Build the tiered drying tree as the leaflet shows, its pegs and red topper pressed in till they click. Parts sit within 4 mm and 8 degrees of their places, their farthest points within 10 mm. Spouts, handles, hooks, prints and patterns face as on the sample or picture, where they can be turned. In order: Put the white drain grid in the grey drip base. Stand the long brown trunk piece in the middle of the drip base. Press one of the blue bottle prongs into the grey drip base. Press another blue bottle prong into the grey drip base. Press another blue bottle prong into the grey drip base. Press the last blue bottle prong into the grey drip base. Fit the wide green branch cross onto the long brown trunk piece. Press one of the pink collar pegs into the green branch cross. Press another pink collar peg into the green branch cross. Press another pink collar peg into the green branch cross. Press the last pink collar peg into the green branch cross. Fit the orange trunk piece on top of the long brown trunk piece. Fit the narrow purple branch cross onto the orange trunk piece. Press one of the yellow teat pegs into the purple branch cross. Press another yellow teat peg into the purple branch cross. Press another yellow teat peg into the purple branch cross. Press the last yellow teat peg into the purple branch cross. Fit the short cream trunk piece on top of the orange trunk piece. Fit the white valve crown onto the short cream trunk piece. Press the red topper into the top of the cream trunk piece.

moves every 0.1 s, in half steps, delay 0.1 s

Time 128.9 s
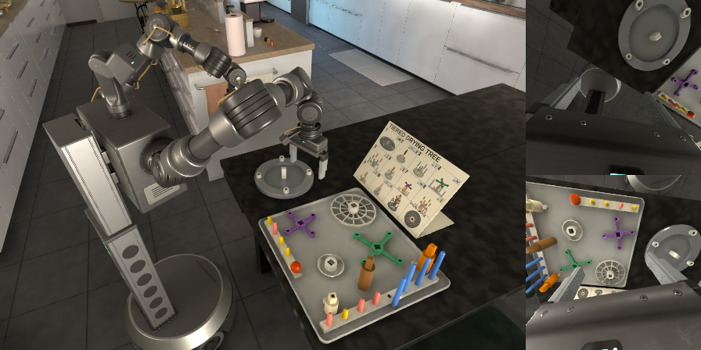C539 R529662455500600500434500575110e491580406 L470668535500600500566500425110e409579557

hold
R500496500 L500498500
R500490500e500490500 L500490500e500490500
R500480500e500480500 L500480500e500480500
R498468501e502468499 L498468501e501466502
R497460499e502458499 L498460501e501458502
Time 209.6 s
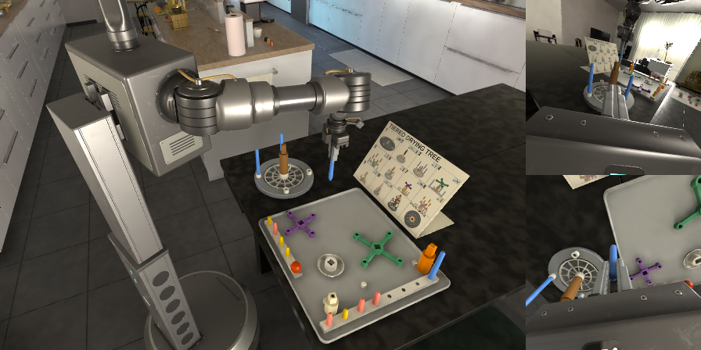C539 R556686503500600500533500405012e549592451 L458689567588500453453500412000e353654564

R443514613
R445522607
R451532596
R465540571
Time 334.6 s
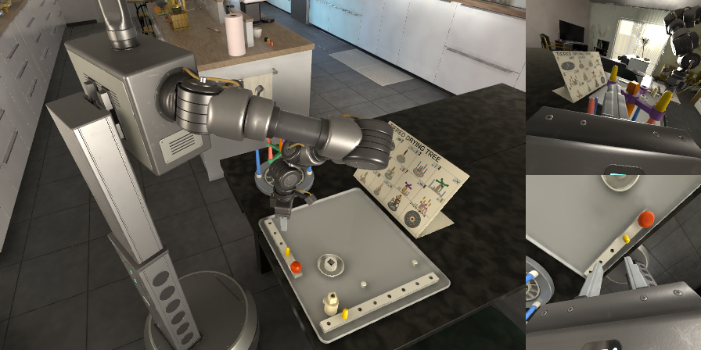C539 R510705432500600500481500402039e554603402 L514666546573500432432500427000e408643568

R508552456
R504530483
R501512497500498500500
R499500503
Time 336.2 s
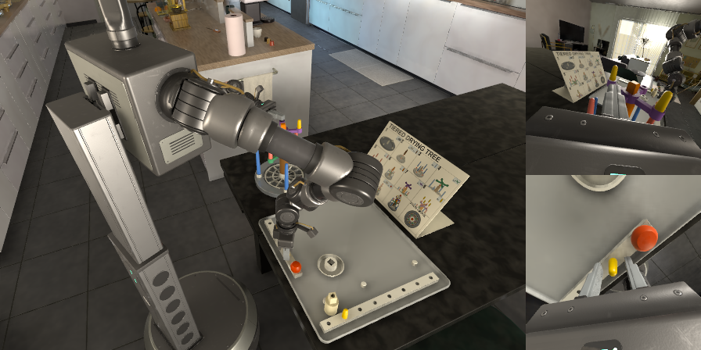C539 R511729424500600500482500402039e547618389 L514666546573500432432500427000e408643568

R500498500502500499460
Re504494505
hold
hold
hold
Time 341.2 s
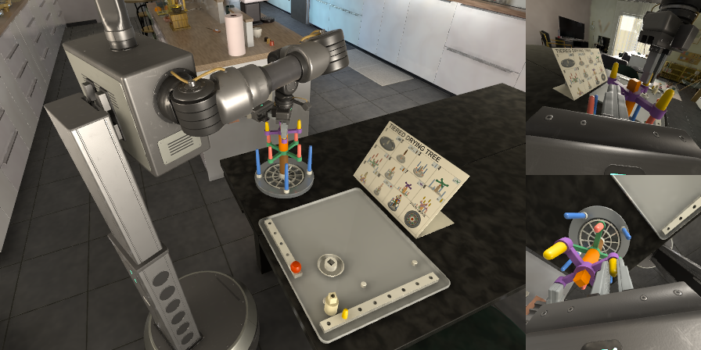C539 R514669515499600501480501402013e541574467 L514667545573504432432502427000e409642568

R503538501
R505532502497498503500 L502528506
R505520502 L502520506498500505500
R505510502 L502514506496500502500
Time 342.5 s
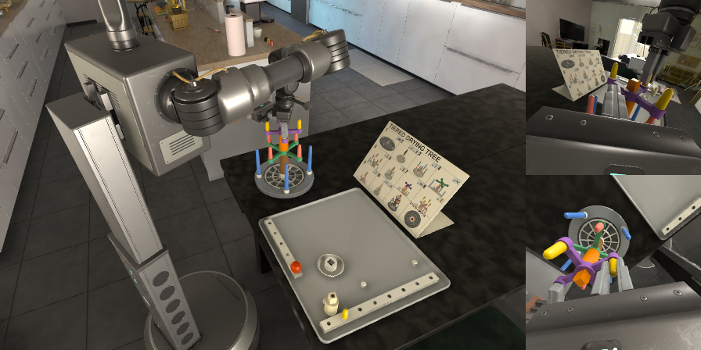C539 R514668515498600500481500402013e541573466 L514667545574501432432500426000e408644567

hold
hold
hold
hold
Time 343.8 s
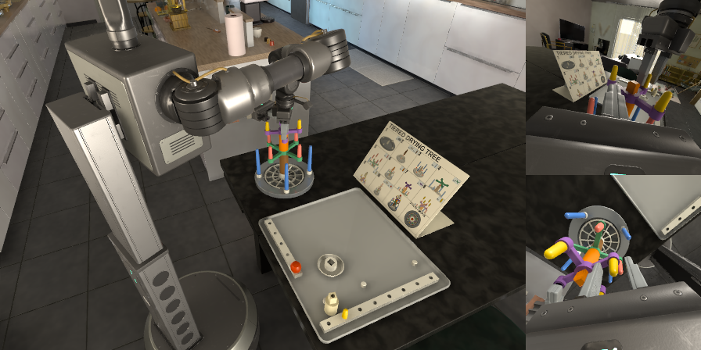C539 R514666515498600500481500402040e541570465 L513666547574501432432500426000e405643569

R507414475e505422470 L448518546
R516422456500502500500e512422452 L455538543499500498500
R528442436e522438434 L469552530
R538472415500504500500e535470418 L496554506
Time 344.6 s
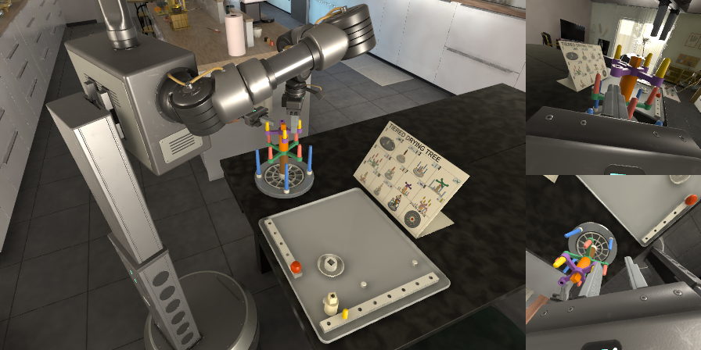C539 R523650494499600501479501402040e549556443 L507678553573500432432500427000e409640570

R542548394499504498500 L538502462
R540552394499504498500 L522500480
R538556393499504498500 L510500492
R537556391500504500500
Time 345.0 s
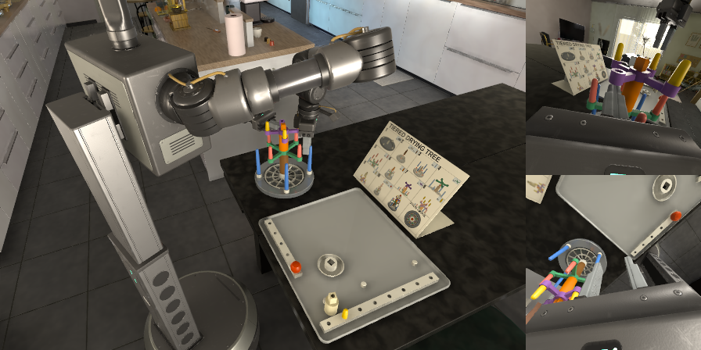C539 R532660471499600500476500403040e556565418 L515679546574500432432500426000e415641565

R535554392500504500500
R533554391500504500500 L499500498
R530554390499504498500
R527556389499504498500
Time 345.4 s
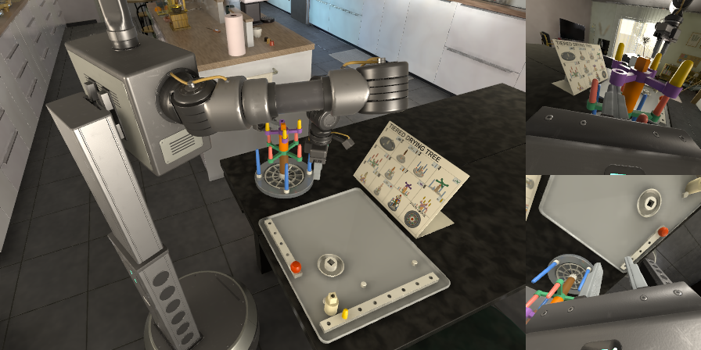C539 R538669453499600501474500403040e557572402 L515679546574500432432500426000e415641565

R526556390499504498500
R521556389500504500500
R518554388500504500500e454544385
R516554387500504500500 Le508496499
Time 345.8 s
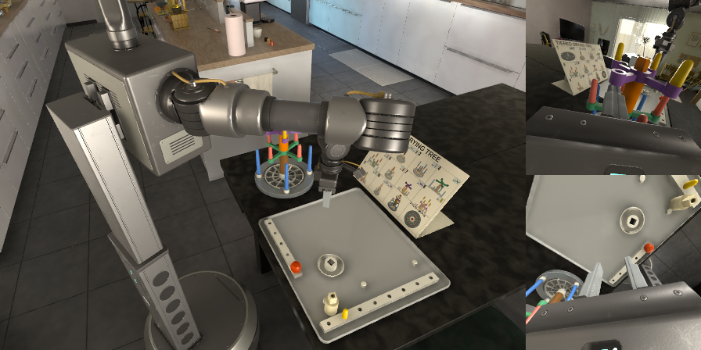C539 R543681429499600501471500404040e550582375 L515679545574500432432500426000e415641565

R516554387499504498500
R513554386499504498500
R510554388499504498500
R509554386499504498500 L500500500500502500500
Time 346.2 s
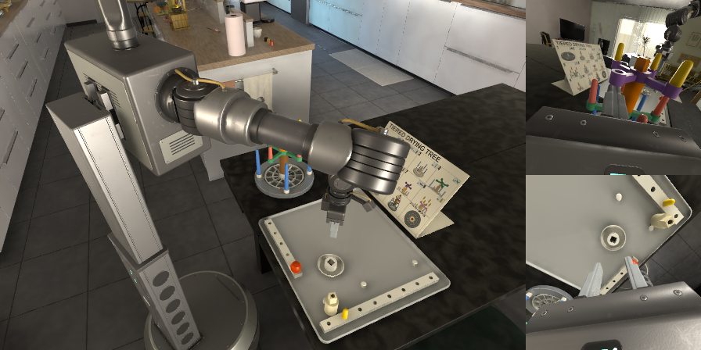C539 R546690411499600500469500405040e543585361 L515679545574500432432500426000e416641565

R507554387500504500500
R507554387500504500500
R507554387500504500500
R507554391499504498500
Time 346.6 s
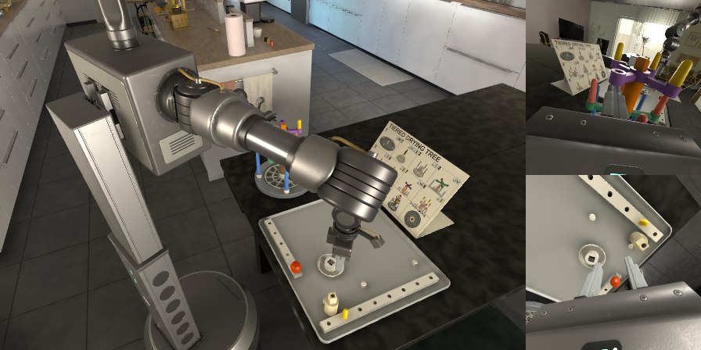C539 R547702387499600500466500406040e532586347 L515679545573500432432500427000e417640565

R507554397499504498500
R505550424
R504542453
R502526480
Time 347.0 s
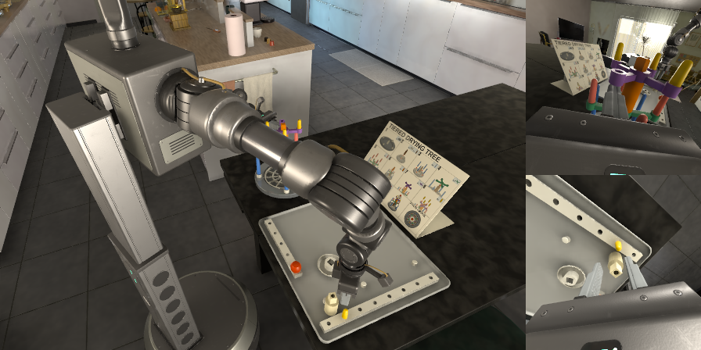C539 R548711370500600500464500407040e530587346 L515679545573500432432500427000e417640565

hold
hold
L498498501
R498500501
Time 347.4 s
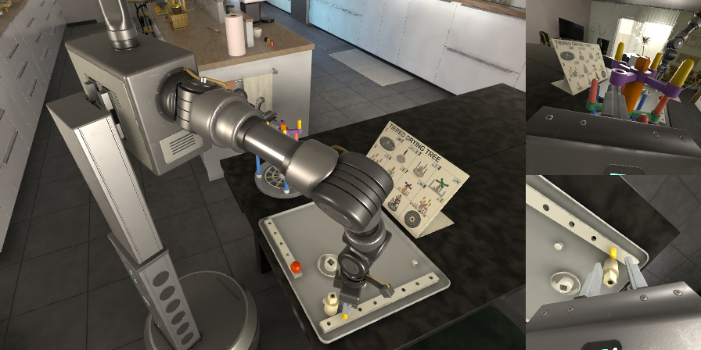C539 R549714367500600500464500407040e532588347 L515679546573500432432500427000e417640565

hold
R501504502
R501522502
R501542502
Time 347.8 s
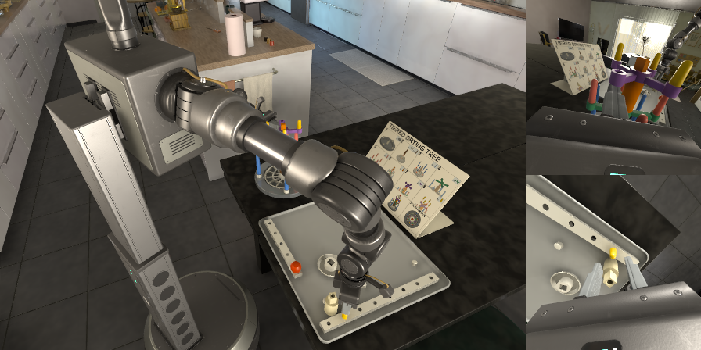C539 R549714368500600500464500407040e532588348 L515679546573500432432500427000e417640565

R500560500e528540540
R500564500
R497556499
R498542501
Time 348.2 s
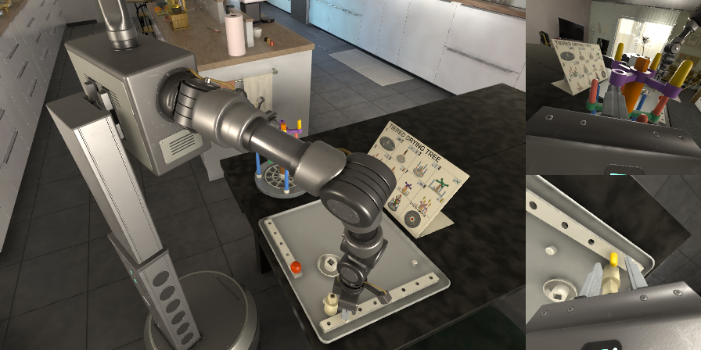C539 R549724368500600500464500407040e537594354 L515679546573500432432500427000e417640565

R498522501
hold
R500500500
R500500500500500500460
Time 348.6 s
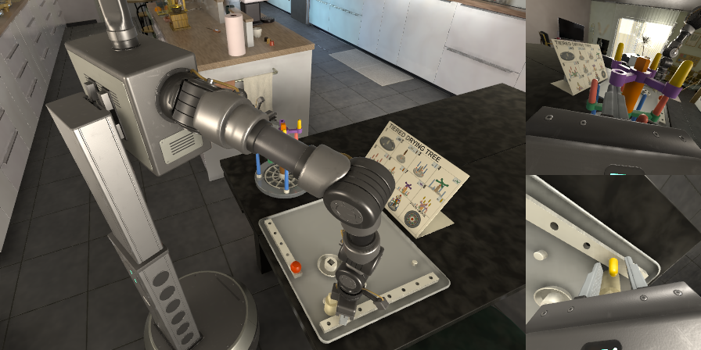C539 R549730368500600500464500407040e539599358 L515679546573500432432500427000e417640565

hold
hold
hold
hold
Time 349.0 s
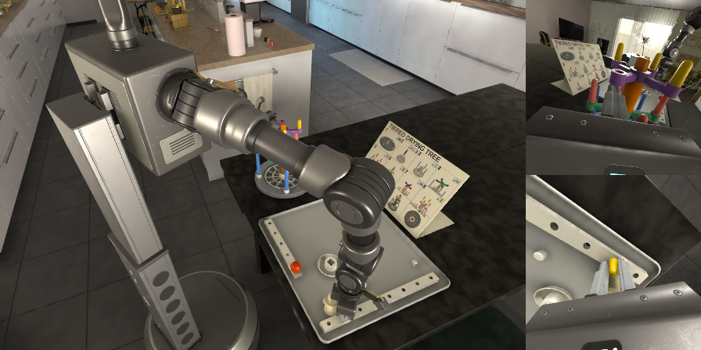C539 R549730368500600500464500407014e539599358 L515679546573500432432500427000e417640565

hold
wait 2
R500476500e486482476
R501448502
R500416511
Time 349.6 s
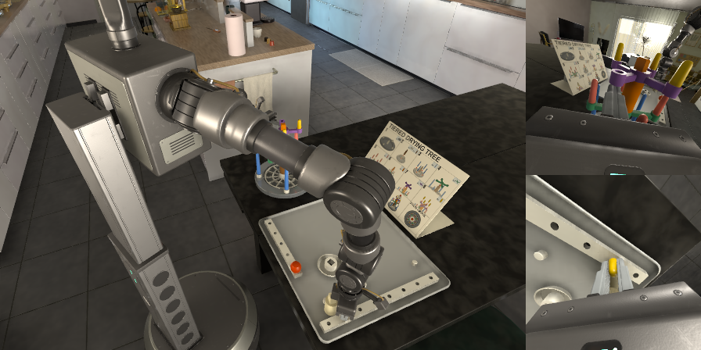C539 R549729368500600500465500407014e538598357 L515679546573500432432500427000e417640565

R497398525
R495394545
R495398565
R494410585
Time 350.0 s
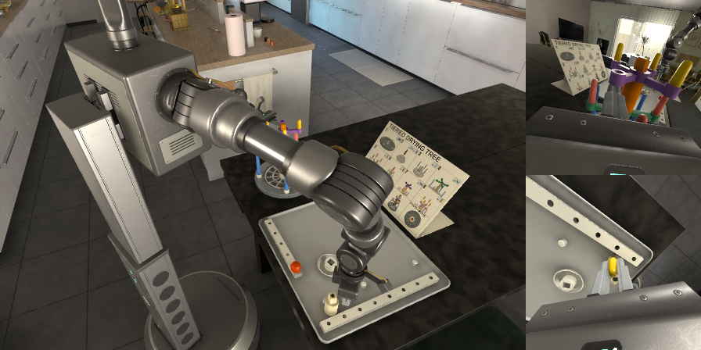C539 R548709373500600500464500407014e530585346 L515679545573500432432500427000e417640565

R495420597
R493432609
R494440615
R492448622
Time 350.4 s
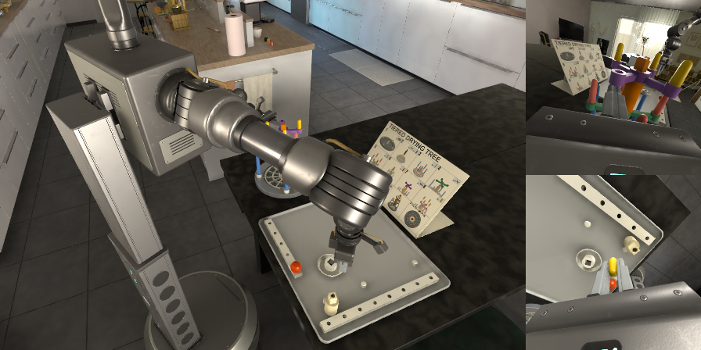C539 R548696389500600500464500407014e531584346 L515679546573500432432500427000e417640565

R492456622
R490462626
R490466626e564514601
R488466626e562504608
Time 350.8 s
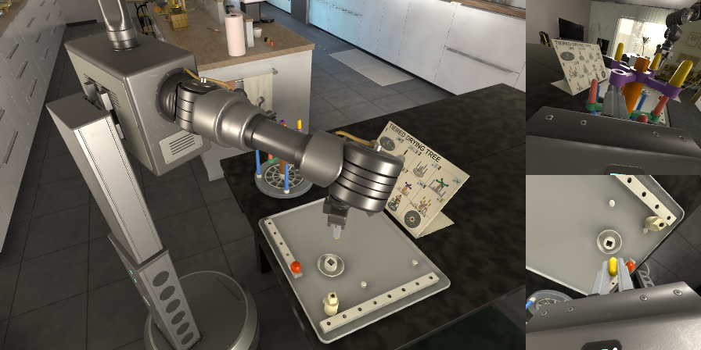C539 R546686415500600500464500407014e544589364 L515679546573500432432500427000e417640565

R488466626
R483466626e551496622
R481468625e546476630
R481466625e538460638
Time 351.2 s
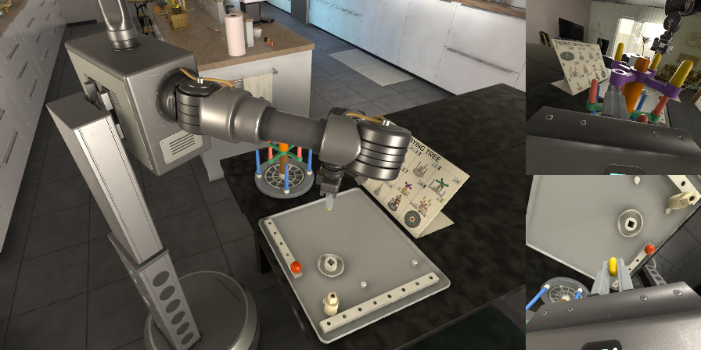C539 R543680438500600500464500407014e554588387 L515679546573500432432500427000e417640565

R480466623e528454640
R476466625e516450638
R474466624e506458634
R471466623e496466630
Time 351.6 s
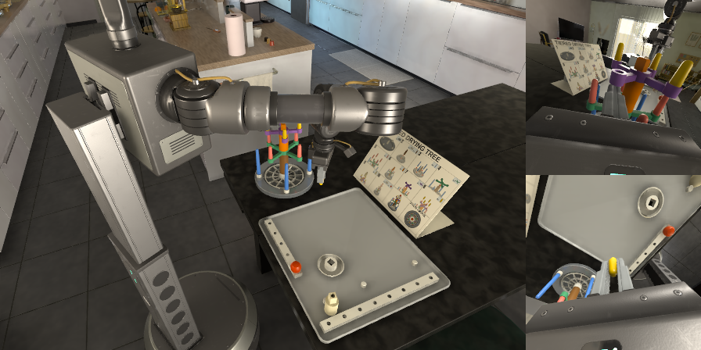C539 R540674459500600500464500407014e558581407 L515679546573500432432500427000e417640565

R468466620e487464625
R468466620e479458621
R468466620e472462616
R463466619e463472615
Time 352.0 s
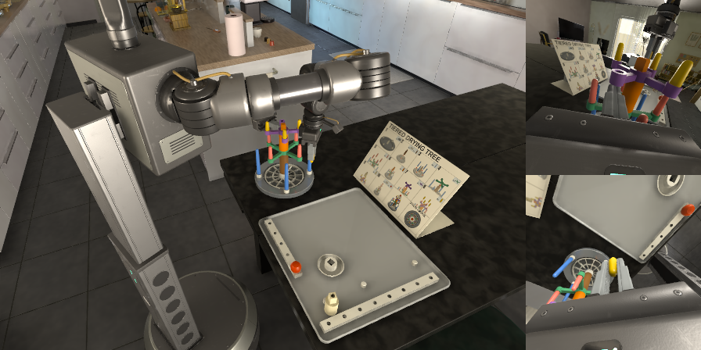C539 R535668482500600499464500407014e556574431 L515679546573500432432500427000e417640565

R460466618e458474608
R459466619e450464608
R459468619e441464607
R459468619502500499500e435470603
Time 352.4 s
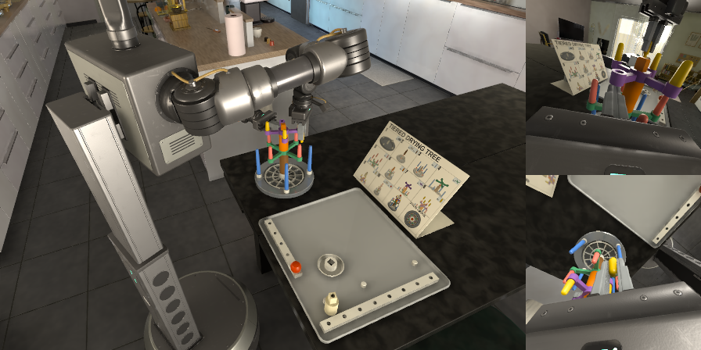C539 R528661504500600499464499407014e548568453 L515679546573500432432500427000e417640565

R458470617e430484598
R459474619e423492597
R458482617e416500596
R460498612
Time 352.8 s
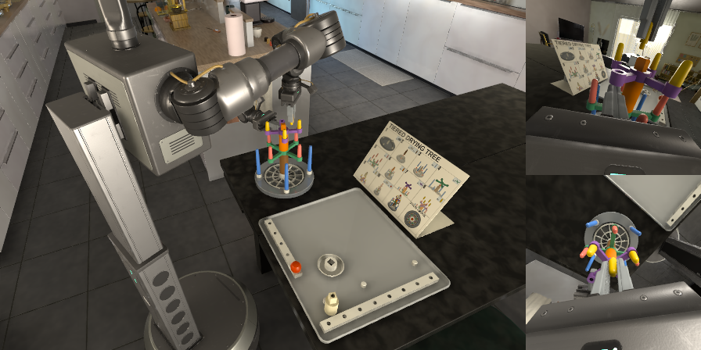C539 R519655530500600500464500407014e531564477 L515679546573500432432500427000e417640565

R464516600
R476534568
R487544536
R498534510
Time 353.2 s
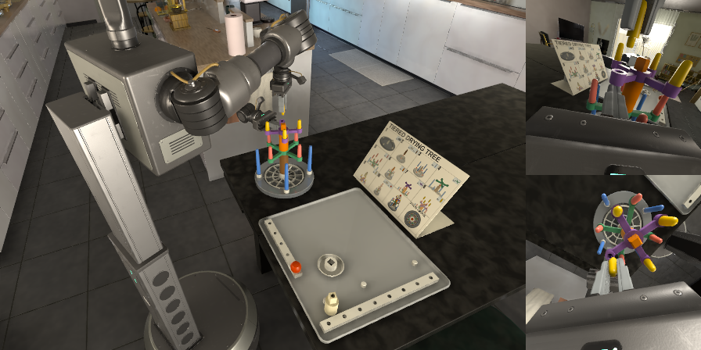C539 R513658546500600500464500407014e519568488 L514679546573500432432500427000e417640565

hold
hold
R500500500
hold
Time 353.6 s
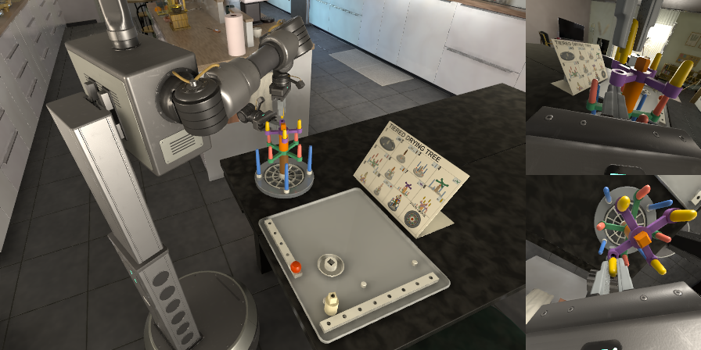C539 R513662547500600500464500407014e518571489 L515679545573500432432500427000e417640565

hold
R500508500501500502500 L500496500
R502516499 L501494497
R502522499 L499492498
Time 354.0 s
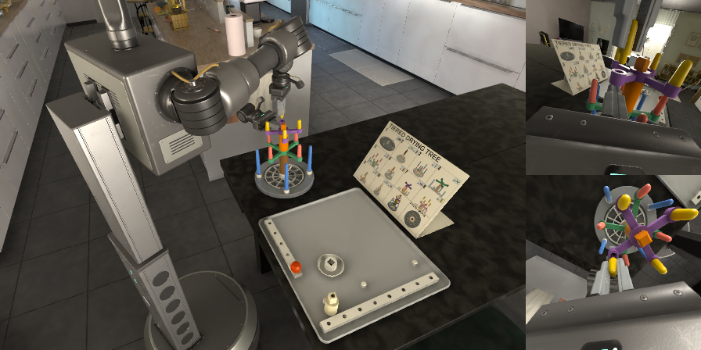C539 R513662547500600500464500407014e518571489 L515679546573500432432500427000e417640565

R500522500501500502500 L499492498
R498520501
R500518500 L499494498
R500518500 L499492498497500499500
